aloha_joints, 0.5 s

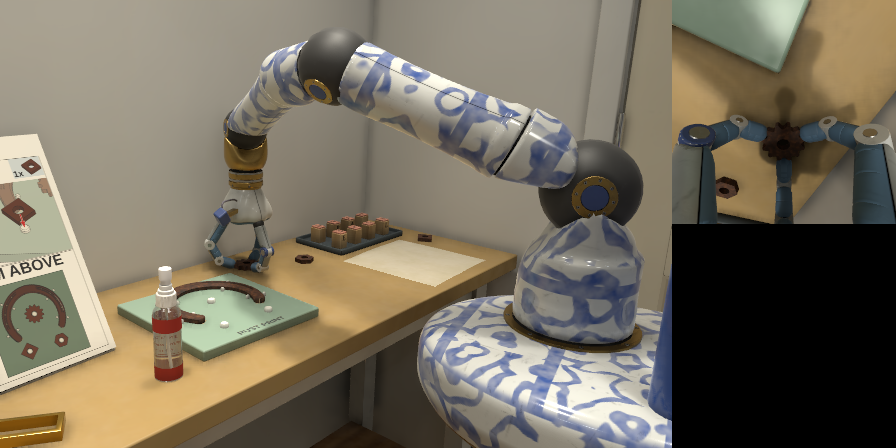R joints -14 64 -49 70 48 66 -17, 629 -113 2, 0 0 -100, 94 -34 -1, 40, tips 0 -29 132, 24 14 132, -24 14 132. Torso joints 480. Base. Camera -24 780 383, 45 -85 -26, -88 -48 3
[-0.242, 1.119, -0.847, 1.229, 0.834, 1.147, -0.300, 0.28, 0.000, -0.029, 0.132, 0.024, 0.014, 0.132, -0.024, 0.014, 0.132, 0.480, 0.000, 0.000, 0.000]

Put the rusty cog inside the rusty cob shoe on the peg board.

[-0.243, 1.110, -0.850, 1.226, 0.827, 1.157, -0.296, 0.17, 0.000, -0.024, 0.130, 0.018, 0.010, 0.129, -0.018, 0.010, 0.129, 0.480, 0.000, 0.000, 0.000]
